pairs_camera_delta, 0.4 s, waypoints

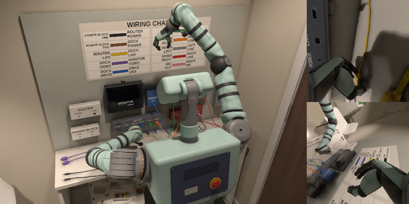R 51 -274 1126, 12 49 87, -98 18 3, 31, tips 13 17 105, 17 61 105, 4 61 105. L -223 284 1391, -54 81 20, 37 45 -81, 5, tips 15 -26 90, 15 -50 91, 6 -37 60. Base. Camera 921, 1 -88 -48

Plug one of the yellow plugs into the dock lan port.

R: position x=+0 y=+0 z=+0 rotation rx=+0.0 ry=+0.0 rz=-0.3 thumb thumb_x=+0 thumb_y=-1 thumb_z=-1 index index_x=+1 index_y=+0 index_z=+1 | L: rotation rx=-0.4 ry=-0.6 rz=+0.4 grip=-5 thumb thumb_x=+1 thumb_y=-10 thumb_z=-4 index index_x=+2 index_y=+10 index_z=-5 middle middle_x=+0 middle_y=+0 middle_z=-5 | base forward=+0 left=+0 turn_left=+0.0
